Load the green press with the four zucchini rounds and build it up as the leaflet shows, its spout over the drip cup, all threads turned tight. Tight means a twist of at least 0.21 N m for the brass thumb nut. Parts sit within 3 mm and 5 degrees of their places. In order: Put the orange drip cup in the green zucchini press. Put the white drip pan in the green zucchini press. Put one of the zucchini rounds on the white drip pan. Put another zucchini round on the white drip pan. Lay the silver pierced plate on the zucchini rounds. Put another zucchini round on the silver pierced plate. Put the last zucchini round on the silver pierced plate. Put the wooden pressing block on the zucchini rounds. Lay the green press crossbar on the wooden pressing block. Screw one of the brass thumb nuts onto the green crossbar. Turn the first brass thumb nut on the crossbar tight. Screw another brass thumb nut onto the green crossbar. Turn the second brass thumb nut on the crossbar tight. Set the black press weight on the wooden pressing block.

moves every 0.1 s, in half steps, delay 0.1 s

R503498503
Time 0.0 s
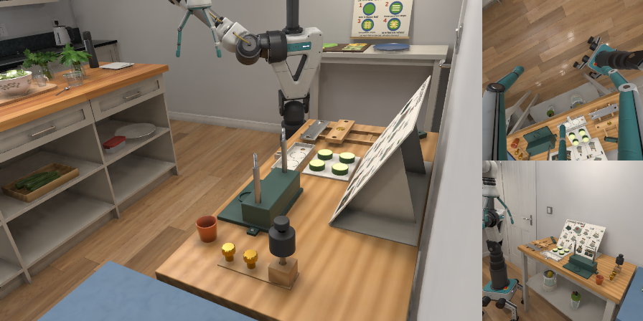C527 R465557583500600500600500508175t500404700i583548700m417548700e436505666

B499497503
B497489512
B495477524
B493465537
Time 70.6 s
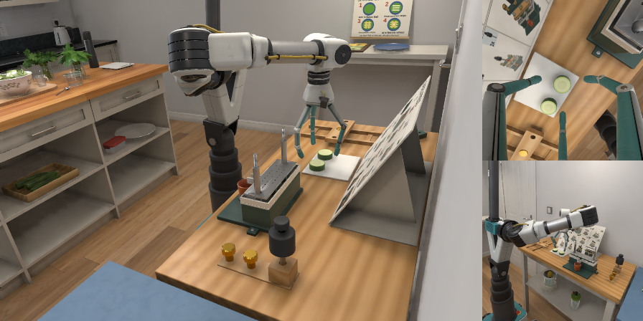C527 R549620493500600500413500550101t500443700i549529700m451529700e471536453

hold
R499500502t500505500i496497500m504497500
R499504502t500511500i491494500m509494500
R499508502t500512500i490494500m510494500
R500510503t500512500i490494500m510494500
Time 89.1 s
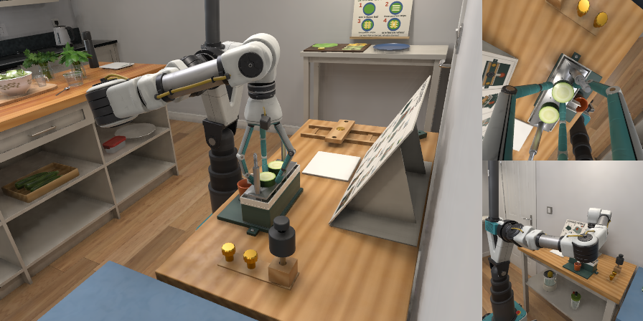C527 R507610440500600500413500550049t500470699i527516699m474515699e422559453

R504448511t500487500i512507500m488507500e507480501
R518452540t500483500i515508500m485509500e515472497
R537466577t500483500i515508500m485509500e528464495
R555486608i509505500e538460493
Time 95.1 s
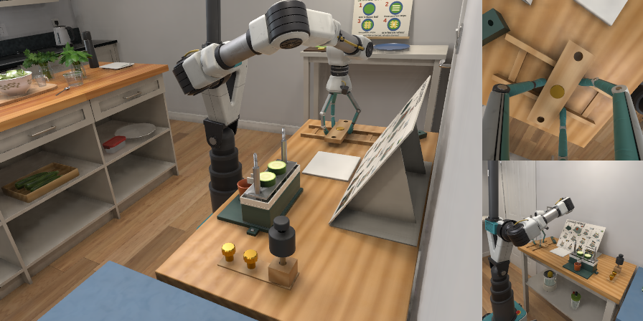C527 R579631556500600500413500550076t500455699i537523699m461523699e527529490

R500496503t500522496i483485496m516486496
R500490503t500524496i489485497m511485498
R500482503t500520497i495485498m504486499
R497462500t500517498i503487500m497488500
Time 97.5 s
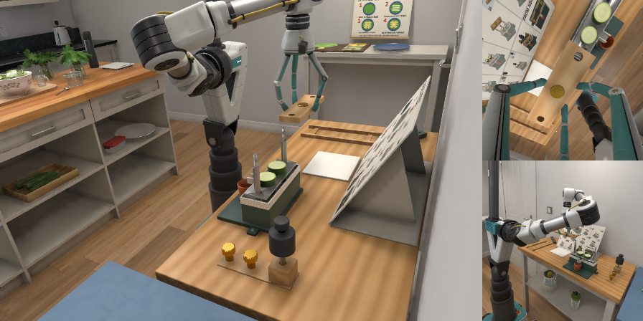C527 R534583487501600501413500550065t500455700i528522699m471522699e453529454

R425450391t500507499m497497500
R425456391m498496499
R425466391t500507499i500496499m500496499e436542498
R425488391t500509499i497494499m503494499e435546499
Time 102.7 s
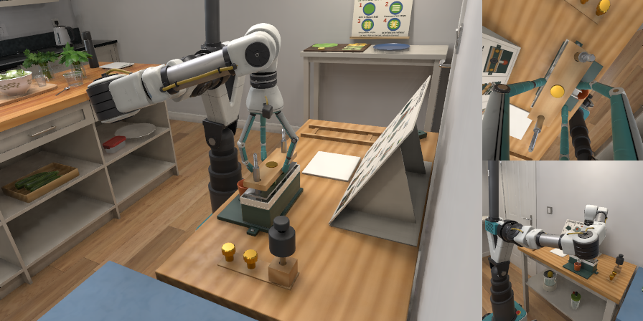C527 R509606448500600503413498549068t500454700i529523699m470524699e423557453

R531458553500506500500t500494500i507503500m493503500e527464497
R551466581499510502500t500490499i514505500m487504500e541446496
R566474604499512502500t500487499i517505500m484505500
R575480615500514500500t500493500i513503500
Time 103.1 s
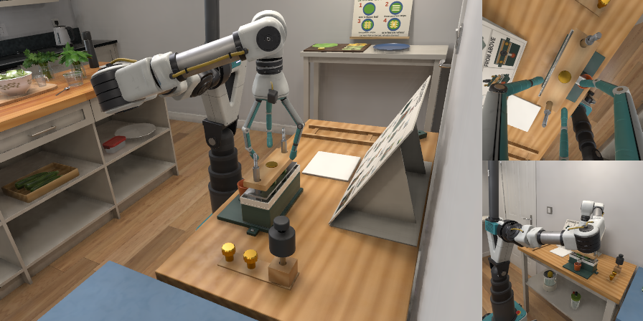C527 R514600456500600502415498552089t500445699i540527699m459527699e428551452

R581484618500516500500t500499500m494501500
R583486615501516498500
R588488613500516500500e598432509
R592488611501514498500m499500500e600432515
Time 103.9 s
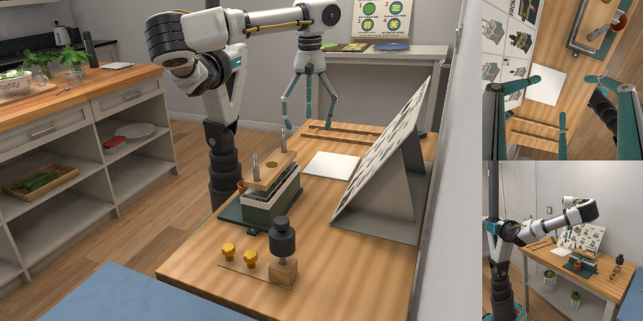C527 R544596491499600502425498566103t500442699i550529699m450529699e460528455

R613490587498516499500e621458547
R617488582500516497500e619464552
R618490578501514498500e618474557
R622490573501514498500
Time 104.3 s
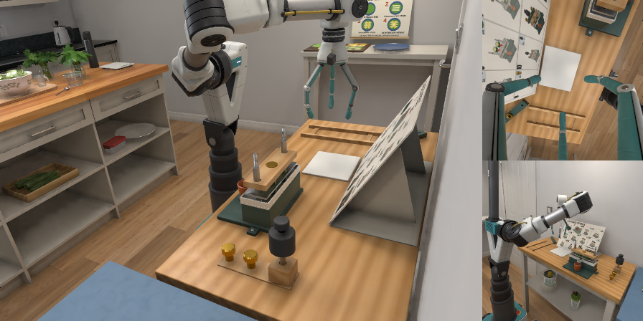C527 R560595503499600501430499572103t500442699i550529699m450529699e481520463

R623490569498514499500
R625490566500516497500
R626490562500516497500
R628490560500516497500
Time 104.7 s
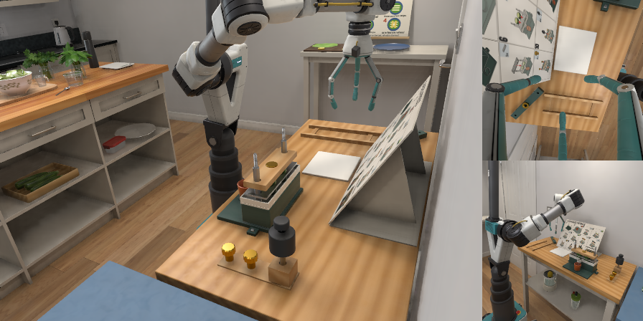C527 R580593514499600501436498577103t500442699i550529699m450529699e501517474

R627496557498514499500
R629504556498514499500
R626520553498514499500
R624538549498516496500
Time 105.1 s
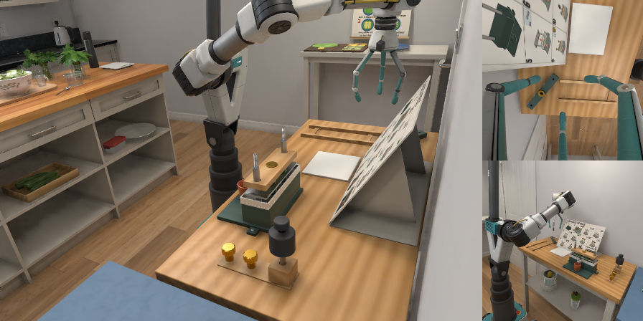C527 R604593525499600501444498583103t500442699i550529699m450529699e520519488

R611562543498516496500
R596582538498516496500
R573602529497514497500
R553610522498514499500
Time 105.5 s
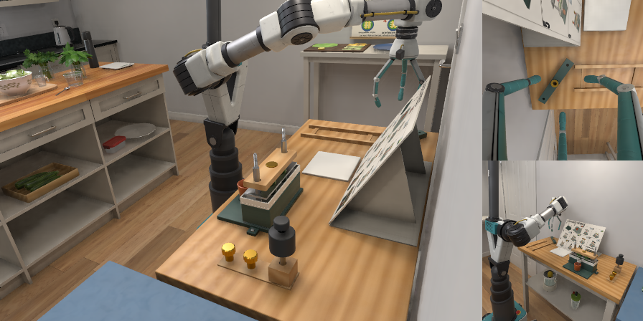C527 R622603531499600501452499588103t500442699i550529699m450529699e536529503

R531600513498512499500
R515582507500510497500e519542506
R506552505
R500528506
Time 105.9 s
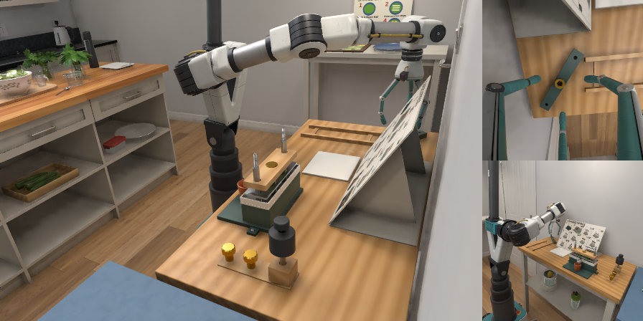C527 R628618533499600500457499590103t500442699i550529699m450529699e542540508

R499514504
R497508503
R499504502
hold
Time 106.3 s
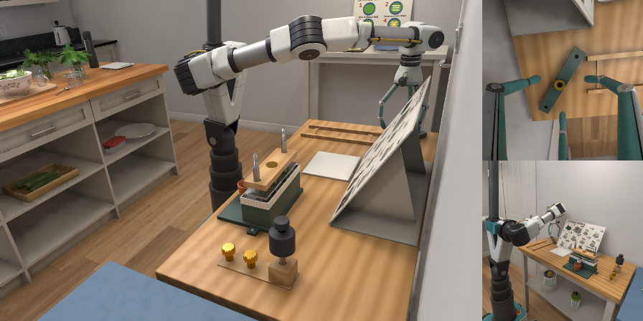C527 R628623533500600500458500591103t500442699i550529699m450529699e542541507

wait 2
R497502503t500506500i495497500m505497500
R497508503t500512500i490494500m510494500
R497512503t500513500i490493500m511494500
R499512502t500512500i490493500m511494500
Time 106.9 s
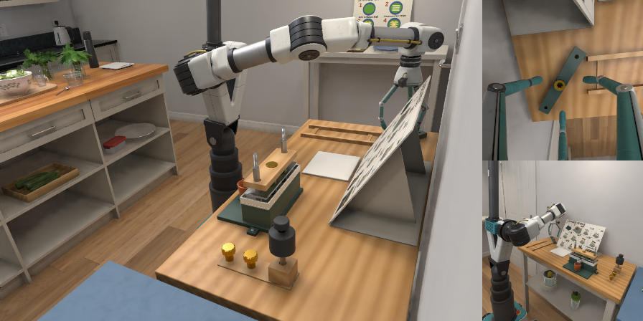C527 R628623533500600500458500591091t500448699i545527699m455526699e542541507

R499512502t500502500i498498500m502499500
R499512502500502500500t500507499i491495499m509495499
R497512503t500504500i497499500m503498500
R499512504i495497500m505497500
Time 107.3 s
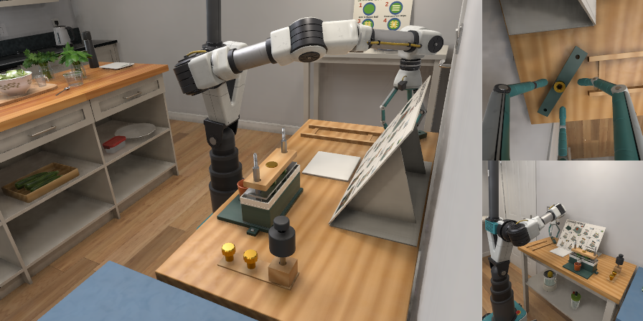C527 R628625533500600500458500591073t500457699i537521699m463522699e542542507

R499512504t500510499i487493498m512493498
R499514502t500500501i500500501m500500501
R499514502t500498501i503502501m497502501
R499514502
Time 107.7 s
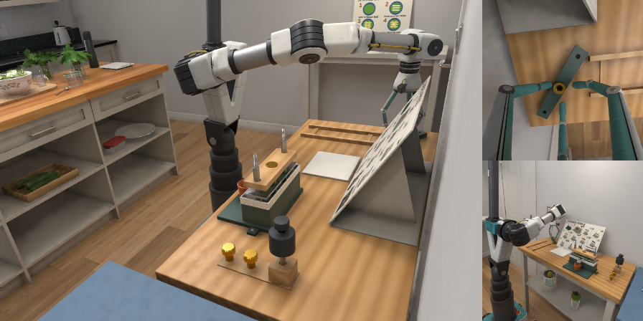C527 R628628533500600500459500591049t500467699i526515698m474515698e543544507

R497516503
R497520503
R497524503
R499524502
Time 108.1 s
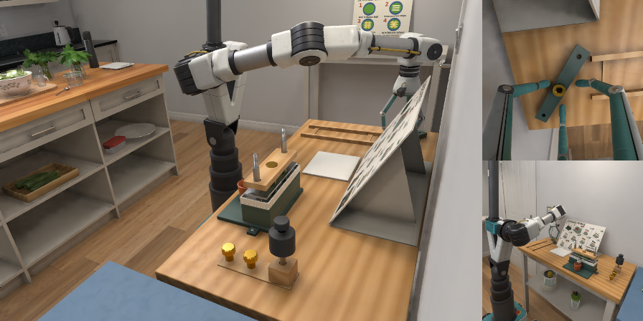C527 R628631533500600501459500591062t500463700i532519700m468519700e543545506

hold
hold
hold
hold
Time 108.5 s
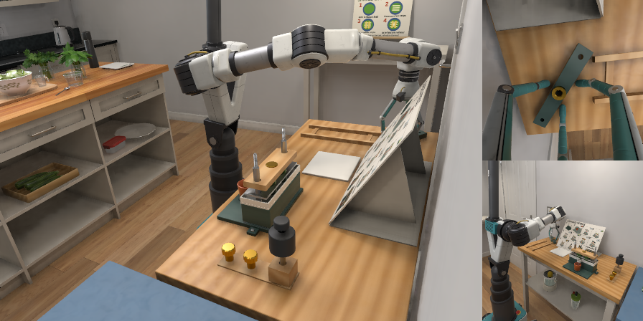C527 R628634533500600501459500591062t500463700i532519700m468519700e543547506

hold
hold
R499500502
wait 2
Rt500506500i495497500m505497500
Rt500512500i490494500m510494500
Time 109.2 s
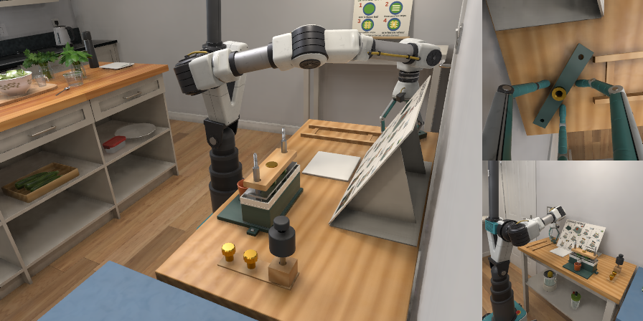C527 R628635533500600501459500591062t500463700i532519700m468519700e543547506

Rt500513500i489494500m511494500
Rt500503499i497498499m503498499
Rt500508497i492495497m508494497
Rt500515495i484489494m516489494
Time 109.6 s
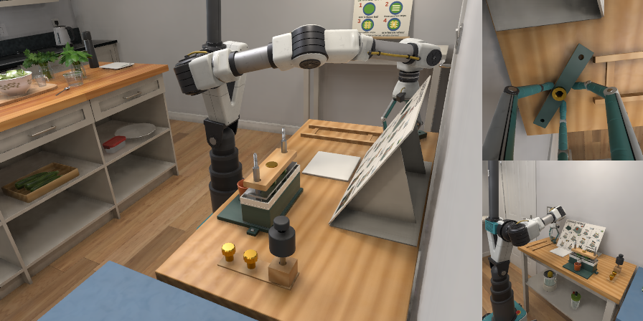C527 R628635533500600501459500591043t500472700i524514699m476515699e543547506

Rt500520494i479486492m522486492
Rt500520494i485487494m516487494
R497494503t500524493i490486496m510485496
R497488503t500521494i494485497m505485497
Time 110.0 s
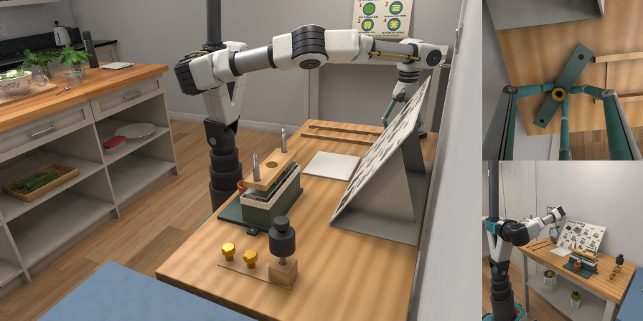C527 R628635533500600500459500591028t500473699i512512696m489512696e543547506

R497474503i494484497m504484497
R499454502i495483496m504483496
R496426499498498499500
R490398496497496500500t500522494i496482496m504483496
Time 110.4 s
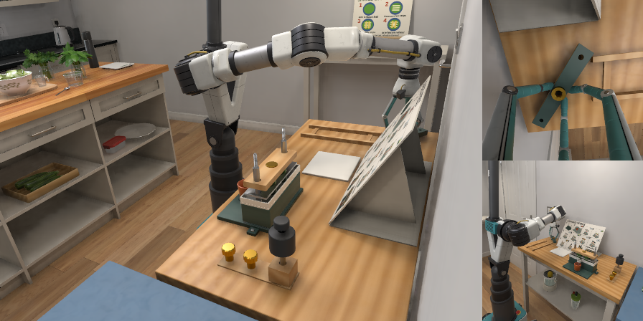C527 R628631533500600501459500591028t500472699i512511697m488511697e543545506

R480376493497492500500
R469368487500490500500i498483497m502483497
R454370476500486500500
R438380465500486500500i499483497m501483497e443428456
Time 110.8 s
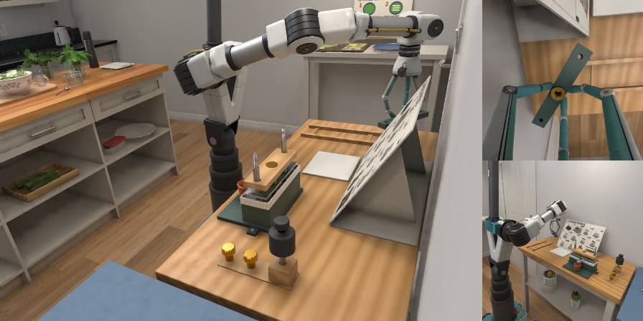C527 R626615531500600499456501590028t500471699i513510697m488510697e540536505

R419394453499484502500e432432441
R404414446499484502500e421438429
R393434437500484503500e409448419
R387454432502484501500
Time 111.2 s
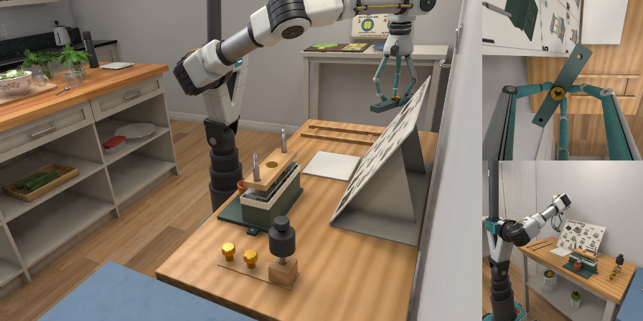C527 R614597524501600499448501586028t500471699i513510697m487510697e529524496

R383468428502484501500
R380478428500484500500
R380482428499484502500t500524493i499483497m500483497
R383482428499484502500
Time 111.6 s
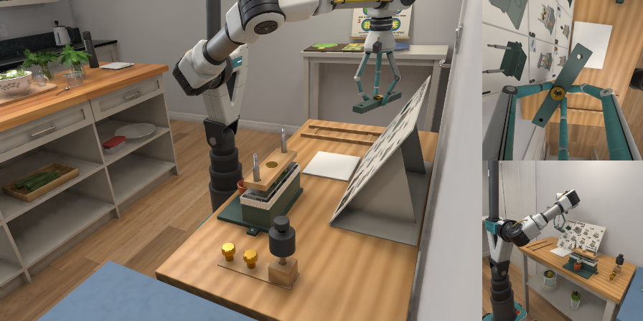C527 R596591512501600500441500581028t500471699i513510697m487510697e511518481

R384482426500484503500
R385482425500484503500e386506436
R384482423500486503500
R382482422499486502500
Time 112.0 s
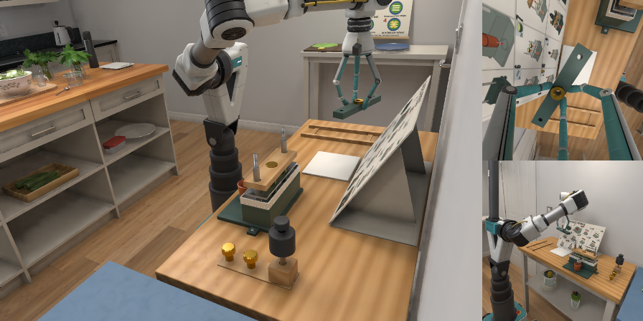C527 R577589500501600500434500575028t500470699i513510697m487509697e492518468

R385480422499484502500
R387482420499484502500
R388482419499484502500e382536462
R388482419499484502500e383540467
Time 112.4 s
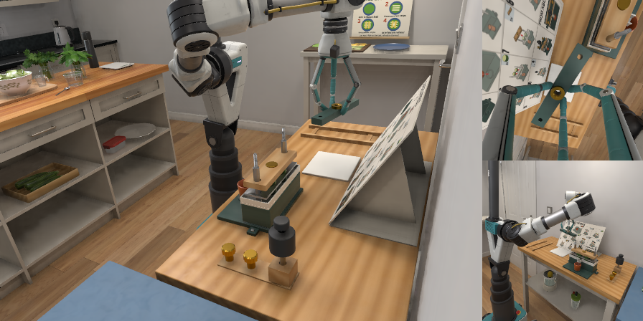C527 R555587484501600500427501568028t500470699i513509697m487509697e472521460

R388480419499484502500e386544473
R389480417499484502500e391552477
R390482416499484502500e395558481
R390484416500484503500e398560486
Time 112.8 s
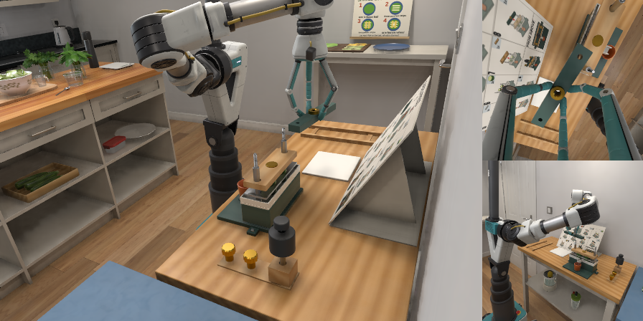C527 R537584470501600500421501561028t500470699i513509697m487509697e453528455

R393484416499486502500e403564490
R396484418499486502500e412562495
R405490426499486502500e425558498
R420494439499488502500
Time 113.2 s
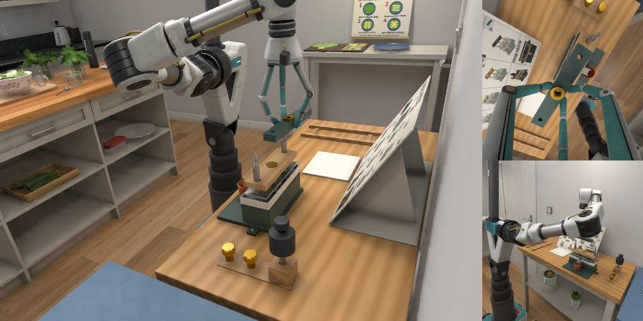C527 R519582456501600500416501554028t500470699i513509697m487509697e437538453

R443498456499492502500t500526492i500484497m500484497
R466500476
R484500488499498502500
R491500498
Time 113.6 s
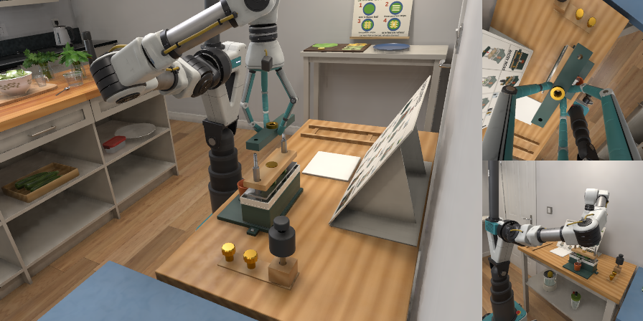C527 R510583448500600500414500550028t500471699i513510697m487509697e429545453

R494500500
hold
hold
hold
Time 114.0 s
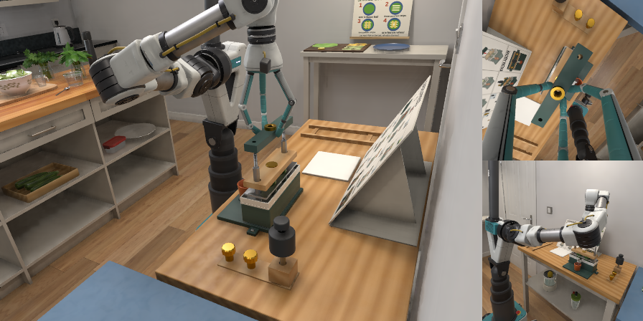C527 R509584448500600500413500550028t500471699i513510697m487509697e428546453

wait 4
R502494504
hold
hold
hold
R499494504
hold
hold
R496500505500496500500
R495506506501494498500
